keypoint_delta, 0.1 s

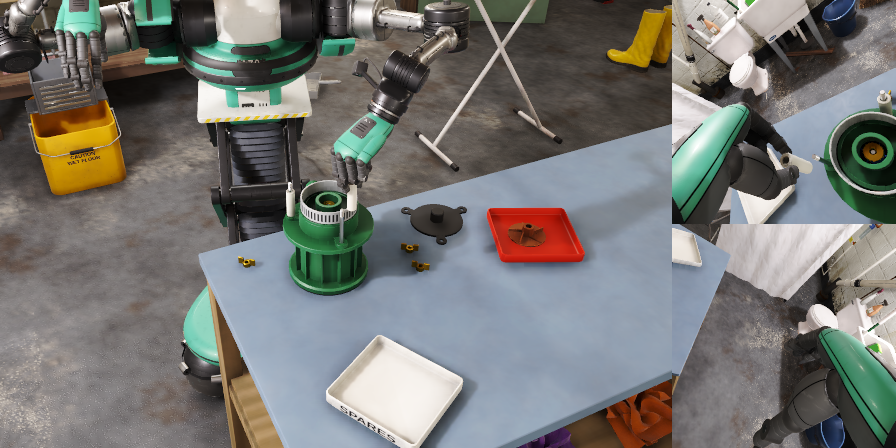R -437 542 1164, -1 100 -1, 14 -1 -99, 96, tips 15 -12 123, 21 106 124, 4 106 125, -13 107 122, -28 104 102. L 33 688 1005, 1 100 0, 79 -1 61, 4, tips 15 -32 124, 16 -58 125, 7 -45 63, -10 -42 57, -22 -42 51. Base. Camera 1782, 0 61 79, 100 -1 0

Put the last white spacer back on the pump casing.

R500500500 L486499506495501496502501502t501487496i502513495r500500500l500500500 B500500500
